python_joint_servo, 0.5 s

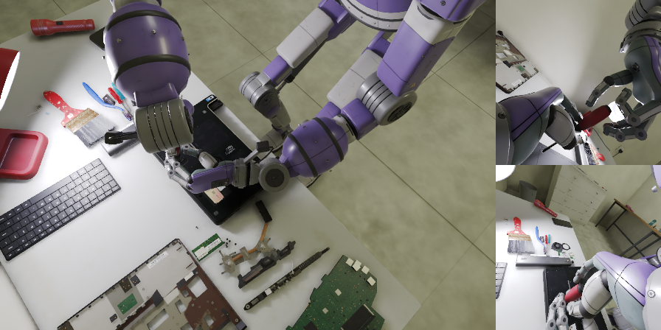R joints 113 1 -102 64 91 -106 -164, 490 -13 157, 3 3 -100, -63 -77 -4, 37, tips 15 21 124, 24 73 125, 6 73 125, -10 40 66. L joints 32 4 -12 76 125 -36 -41, 497 -13 107, 21 -98 -2, -98 -21 -5, 9, tips 15 -30 124, 21 -54 126, 4 -54 125, -10 -35 99. Torso joints 233. Base. Camera 655 340 788, -35 -30 -89, -76 65 8
right.servo_j([1.975, 0.009, -1.780, 1.116, 1.580, -1.858, -2.871])
right.gripper.move(0.037)
right.move_thumb(0.015, 0.021, 0.124)
right.move_index(0.024, 0.073, 0.125)
right.move_middle(0.006, 0.073, 0.125)
right.move_ring(-0.010, 0.040, 0.066)
left.servo_j([0.565, 0.062, -0.209, 1.325, 2.185, -0.624, -0.710])
left.gripper.move(0.009)
left.move_thumb(0.015, -0.030, 0.124)
left.move_index(0.021, -0.054, 0.126)
left.move_middle(0.004, -0.054, 0.125)
left.move_ring(-0.010, -0.035, 0.099)
torso.move(0.233)
base.move(0.000, 0.000, 0.000)

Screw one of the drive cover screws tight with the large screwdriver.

right.servo_j([1.985, -0.009, -1.794, 1.090, 1.590, -1.857, -2.888])
right.gripper.move(0.019)
right.move_thumb(0.015, 0.032, 0.124)
right.move_index(0.024, 0.063, 0.125)
right.move_middle(0.006, 0.062, 0.125)
right.move_ring(-0.010, 0.041, 0.065)
left.servo_j([0.565, 0.063, -0.211, 1.328, 2.184, -0.622, -0.708])
left.gripper.move(0.010)
left.move_thumb(0.015, -0.029, 0.124)
left.move_middle(0.004, -0.055, 0.125)
